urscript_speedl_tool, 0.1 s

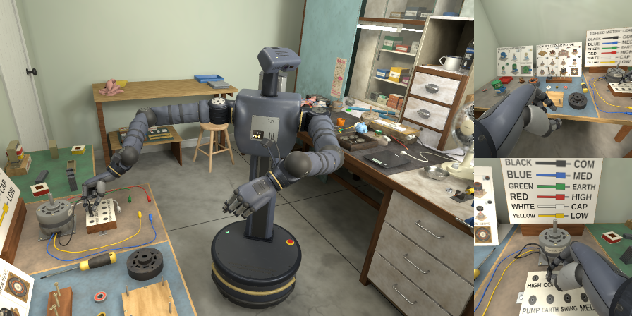R -487 655 911, -2 81 -59, -99 -8 -7, 0, tips 15 38 124, 16 58 126, 6 45 63, -10 43 56, -22 42 51. L 2 504 723, -52 82 25, 64 18 75, 8, tips 15 -30 125, 15 -62 125, 6 -44 74, -10 -40 66, -21 -39 60. Base. Camera 722, 2 43 90, 100 -4 0

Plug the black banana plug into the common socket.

speedl(in_tool([-0.002, 0.004, 0.001, -0.10, -0.07, -0.08]), a=5) # right
rq_move(255) # right
set_thumb([0.000, 0.000, 0.000]) # right
set_index([0.000, 0.000, 0.000]) # right
set_middle([0.000, 0.000, 0.000]) # right
set_ring([0.000, 0.000, 0.000]) # right
set_little([0.000, 0.000, 0.000]) # right
speedl(in_tool([0.000, 0.000, 0.000, 0.00, 0.00, 0.00]), a=5) # left
rq_move(234) # left
set_thumb([0.000, 0.000, 0.000]) # left
set_index([0.000, 0.000, 0.000]) # left
set_middle([0.000, 0.000, 0.000]) # left
set_ring([0.000, 0.000, 0.000]) # left
set_little([0.000, 0.000, 0.000]) # left
set_base([0.000, 0.000, 0.00])
